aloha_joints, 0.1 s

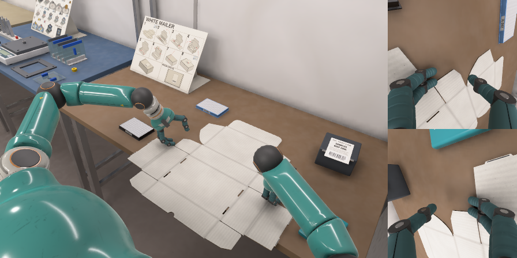R joints 98 75 -58 112 -117 84 72, 607 -249 884, 52 -10 -85, -83 16 -53, 59, tips 0 -39 145, 12 37 147, -12 37 147. L joints 104 77 -67 112 -105 64 39, 605 179 884, 49 -22 -84, 76 -36 54, 59, tips 0 39 146, 12 -37 146, -12 -37 146. Torso joints 353. Base. Camera -45 -407 1577, 63 49 -60, 63 -78 1
[1.816, 1.342, -1.161, 1.948, -1.832, 1.117, 0.681, 0.46, 0.000, 0.039, 0.146, 0.012, -0.037, 0.146, -0.012, -0.037, 0.146, 1.716, 1.305, -1.016, 1.962, -2.040, 1.473, 1.259, 0.47, 0.000, -0.039, 0.145, 0.012, 0.037, 0.147, -0.012, 0.037, 0.147, 0.353, 0.000, 0.000, 0.000]

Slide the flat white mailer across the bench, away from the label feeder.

[1.855, 1.356, -1.154, 1.934, -1.780, 1.144, 0.652, 0.54, 0.000, 0.039, 0.145, 0.012, -0.045, 0.147, -0.012, -0.047, 0.147, 1.750, 1.310, -0.998, 1.944, -2.002, 1.502, 1.231, 0.53, 0.000, -0.039, 0.145, 0.012, 0.045, 0.148, -0.012, 0.044, 0.147, 0.353, 0.000, 0.000, 0.000]
